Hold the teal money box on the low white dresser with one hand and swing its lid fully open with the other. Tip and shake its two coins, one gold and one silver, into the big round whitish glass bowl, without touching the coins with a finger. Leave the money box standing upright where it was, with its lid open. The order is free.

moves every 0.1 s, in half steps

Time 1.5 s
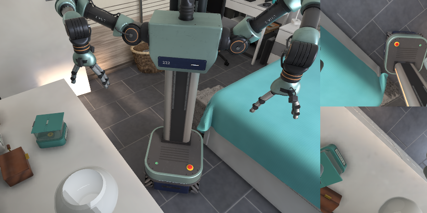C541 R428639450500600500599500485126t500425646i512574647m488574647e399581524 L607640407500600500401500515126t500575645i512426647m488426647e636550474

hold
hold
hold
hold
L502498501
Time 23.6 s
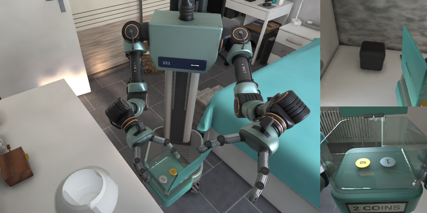C541 R503646353562527426424500435104t500441647i512562647m488562647e477674462 L540610325425526439437497577126t500576645i512426647m488426647e589645422

hold
Lt500499501
L498496506
hold
hold
R500496503497498500500 Lt500499500
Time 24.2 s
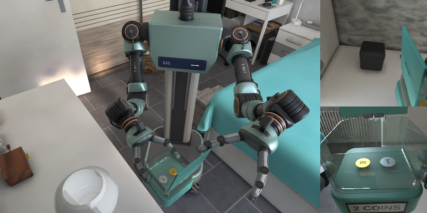C541 R503646353562527426424500435104t500441647i512563647m488562647e477674462 L539609325425526439437497577126t500576646i512426647m488426647e589645422

hold
Lt500499500
L504496511t500499500
L517494526
R499494504498500499500 L531494547
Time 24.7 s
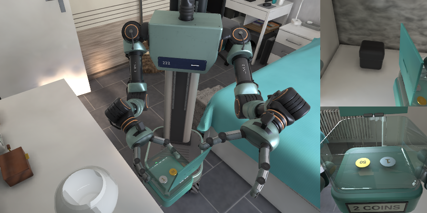C541 R503646353563526427424500435104t500441647i512562647m488562647e477674461 L542609329425526439437497577126t500574646i512426647m488426647e590647423

L543490569t500501500
R496496505499500494500 L543488585
R486496505503500490500 L539486589
R472496506505498484500 L528488581
R461492508506498477500 L517490559
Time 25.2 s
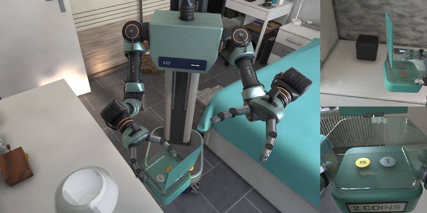C541 R500645354566523428425509434104t500441647i512562647m488562647e472675462 L552607349425525439436497577126t500575646i512426647m488426647e604656429

R452494506509498469500 L509494537
R447494506512498466500 L504496518
R448492508510498465500t500528500m500471502
R450492509509496466500
R450494509509496466500
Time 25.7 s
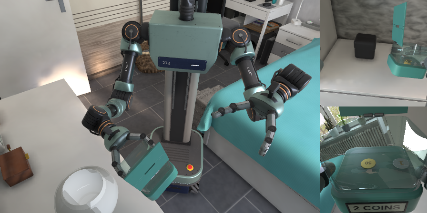C541 R486644355572508432434538435104t500441647i512563647m488562647e456675465 L553606352425526439437497577126t500575646i512426647m488426647e608657431

R451492507510498467500
R451494507512498466500
R451492507509498466500
R450494509509498466500
R451492510510498465500
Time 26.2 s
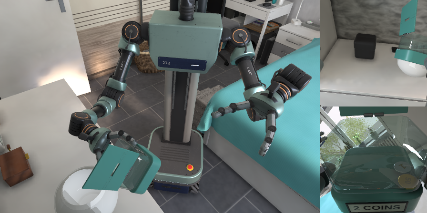C541 R472643356574492433452563439104t500441647i512563647m488562647e445674469 L553606352425526439437497577126t500575646i512426647m488426647e608657431

R453492509512498466500
R451492507510496467500
R453492509509496466500
R457492507507498468500
R462494506508498473500
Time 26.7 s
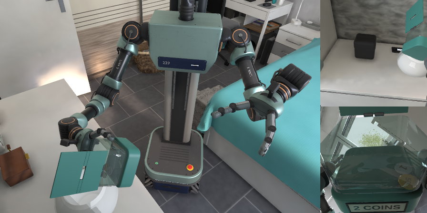C541 R459641358571477434475580445104t500441647i512563647m488562647e438673472 L553606352425526439437497577126t500575646i512426647m488426647e608657431

R475492506505500481500
R486494505501500488500
hold
R500496503
hold
R502494504501500498500
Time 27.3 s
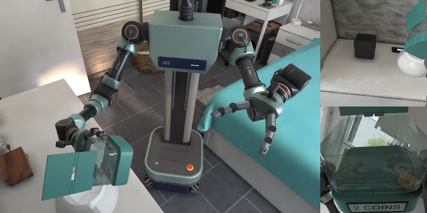C541 R456641358570473433481583447104t500441647i512563647m488562647e437673472 L553606352425526439437497577126t500575646i512426647m488426647e608657431

Rm500469502
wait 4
L503498502
hold
hold
hold
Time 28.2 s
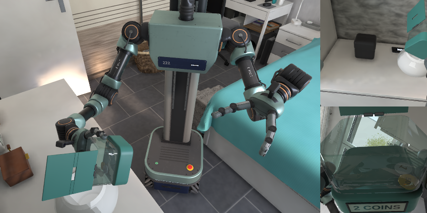C541 R456641358569473433481583448104t500441647i512563647m488562647e437673473 L553606352425526439437497577126t500575646i512426647m488426647e608657431

R499498502501500493500
R497502500504500485500
R494504501509500476500
R493506499511500470500
R491508498512500466500 L502496504
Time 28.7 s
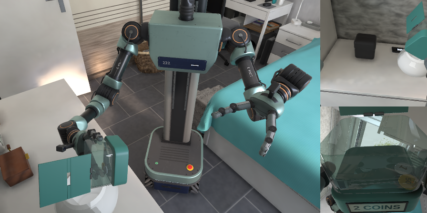C541 R455642358565467431495588453104t500441647i512563647m488562647e438674474 L553606352425526439437497577126t500575646i512426647m488426647e608657431

R490510497512500466500
R488508499513500467500
R487502497513500467500
R487494497510500467500
R490490497511500470500
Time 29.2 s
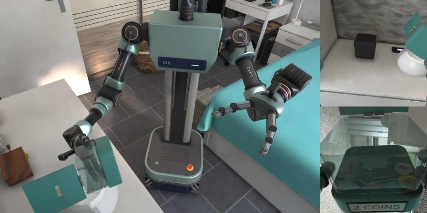C541 R451644356553457427523590464104t500441647i512563647m488562647e441677476 L553606352425526439437497577126t500575646i512426647m488426647e608657431

R490490497509500472500
R488488499509500472500
R488490499509500472500
R488490499511500473500
R487492497511502473500
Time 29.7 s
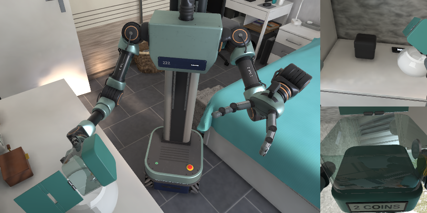C541 R447642355541453422546584473104t500441647i512563647m488562647e443679477 L553606352425526439437497577126t500575646i512426647m488426647e608657431

R488492496508502473500
R488494496508500473500
R488494499510500475500
R490494500507500478500
R494492501505500484500
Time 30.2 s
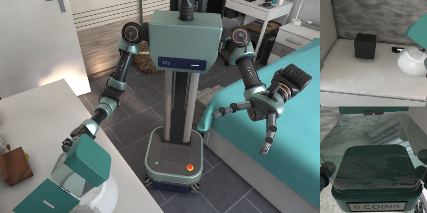C541 R443642353529452417565573480104t500441647i512563647m488562647e444680479 L553606352425526439437497577126t500575646i512426647m488426647e608657431

R497482500
R499474502
R500490503
R503512502
R502502501
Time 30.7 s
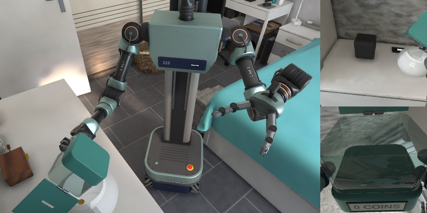C541 R443641353528452417567572481104t500441647i512563647m488562647e444680479 L553606352425526439437497577126t500575646i512426647m488426647e608657431

R500480503498500499500
R502488504
R502512504
R500514503
hold
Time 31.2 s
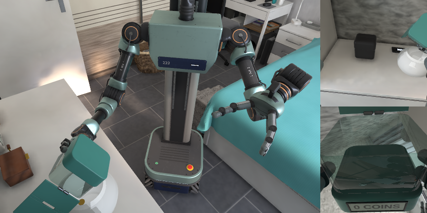C541 R443642353527452417567571481104t500441647i512563647m488562647e444680479 L553606352425526439437497577126t500575646i512426647m488426647e608657431

R502496501
hold
hold
R502494504501502506500
R502492504503506512500
R502490504506512522500
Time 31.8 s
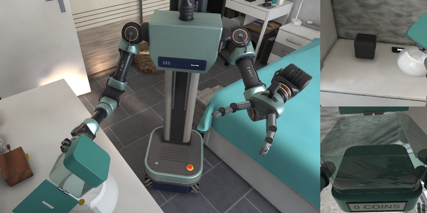C541 R443641353528454416564575481104t500441647i512563647m488562647e444680479 L553606352425526439437497577126t500575646i512426647m488426647e608657431

R503490502506516528500
R503488502507518531500
R505488504507518531500
R503488505508518532500
R503488505505518532500
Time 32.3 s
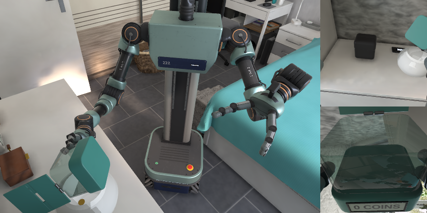C541 R444640353525469408536591479104t500441647i512563647m488562647e442681482 L553606352425526439437497577126t500575646i512426647m488426647e608657431

R505488504505518532500
R506488502505518532500
R503488502505516532500
R503488502504516534500
R505488504504518534500
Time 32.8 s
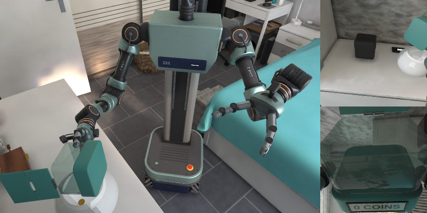C541 R444639353518480404506598481104t500441647i512563647m488562647e444681482 L553606352425526439437497577126t500575646i512426647m488426647e608657431

R505488504503518532500
R505488504503518532500t500526499m500468501
R505488504503516532500
R505490504501516534500
R505490504501516534500 L500498503
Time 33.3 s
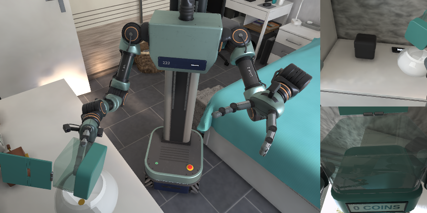C541 R445637353506488401469594487104t500441646i512562647m488562647e449682480 L553606352425526439437497577126t500575646i512426647m488426647e608657431

R505490504503516532500
R503490505503516532500
R501494508503518535500
R496496515504518534500
R491500521507518531500
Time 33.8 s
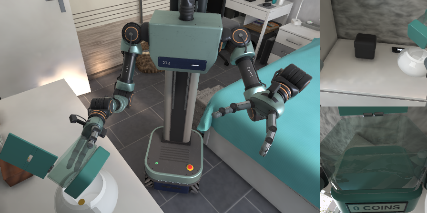C541 R445636354494493400440580498104t500441646i512562647m488562647e456684479 L553606352425526439437497577126t500575646i512426647m488426647e608657431

R485502529508522529500
R476508537510524526500
R469514547513524525500
R461520556514526521500
R454524565518528516500
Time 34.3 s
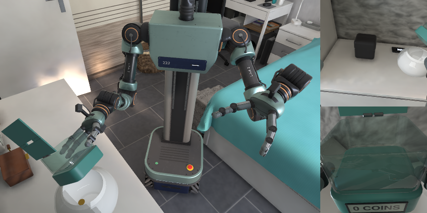C541 R437640365473500404424561522104t500441646i512562647m488562647e460687485 L553606352425526439437497577126t500575646i512426647m488426647e608657431

R449528572519530512500
R445530576518532509500
R445532576519532508500
R444532575519532508500
R442532577519532508500
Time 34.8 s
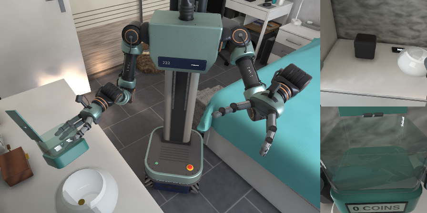C541 R422649385446514417430547553104t500441646i512562647m488562647e456690497 L553606352425526439437497577126t500575646i512426647m488426647e608657431

R442534577521532506500
R444534575521530506500
R442534577519532508500
R441534576521532509500
R442536577521532509500
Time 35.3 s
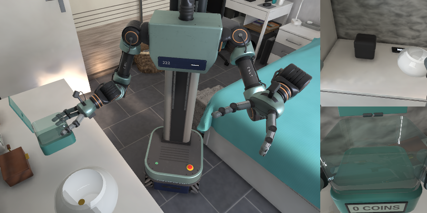C541 R405659406424524440447529579104t500440646i512562647m488561647e446688508 L553606352425526439437497577126t500575646i512426647m488426647e608657431

R445538574519532508500
R444542571519532508500
R446550569522532507500
R449556565522530507500
R458562556519528508500
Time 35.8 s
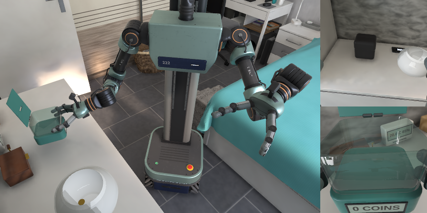C541 R390673425409527469470509595104t500440646i512562647m488561647e437685518 L553606352425526439437497577126t500575646i512426647m488426647e608657431

R467566545515524507500t500528500i500481502m500470502
R481560528509514505500
R495550513503506502500
R501542506
R500532503
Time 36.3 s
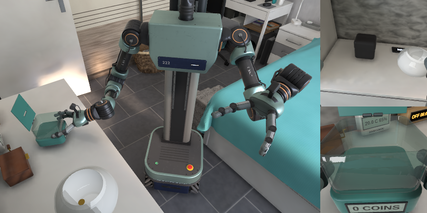C541 R385689432405526482482501598104t500440646i512562647m488561647e442687521 L553606352425526439437497577126t500575646i512426647m488426647e608657431

R500518503502500501500
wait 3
Rt500514501i500491501m500485502
Rt500500501i500500501m500500501
Rt500499500i500502500m500501500
Rt500498500i500503500m500502500
Rt500497500i500503500m500503500
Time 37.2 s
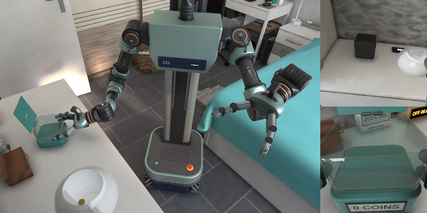C541 R385691432405526483482500598109t500438645i512564647m488563647e443687522 L553606352425526439437497577126t500575646i512426647m488426647e608657431

Rt500490500i500508500m500508500
R500500503t500487500i500509500m500509500
Rt500491500
Ri500502500
Rm500501500
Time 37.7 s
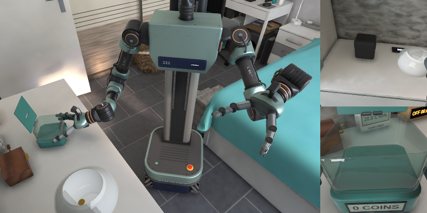C541 R385691433405526482482500598126t500425645i512575647m488573647e443687522 L553606352425526439437497577126t500575646i512426647m488426647e608657431

R510496503
R526494505
R547490511
R569486513
R579482516
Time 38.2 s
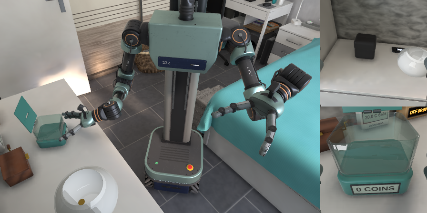C541 R395690434405526482482500598126t500425645i512574647m488574647e455691522 L553606352425526439437497577126t500575646i512426647m488426647e608657431

R582478516
R570478514
R548480510
R527488508
hold
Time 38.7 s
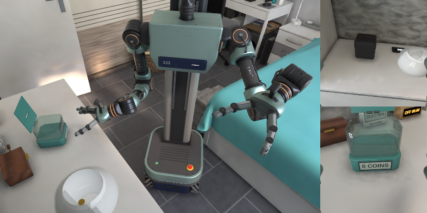C541 R410685437405526483482500598126t500425645i512574647m488574647e481692522 L553606352425526439437497577126t500575646i512426647m488426647e608657431

hold
hold
hold
hold
R500500500
hold
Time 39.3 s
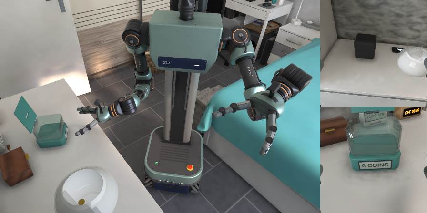C541 R411685437405526482482500598126t500425645i512574647m488574647e482692522 L553606352425526439437497577126t500575646i512426647m488426647e608657431

hold
hold
hold
hold
hold
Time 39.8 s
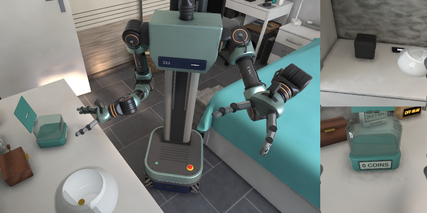C541 R411685437405526482482500598126t500425645i512574647m488574647e482692522 L553606352425526439437497577126t500575646i512426647m488426647e608657431

hold
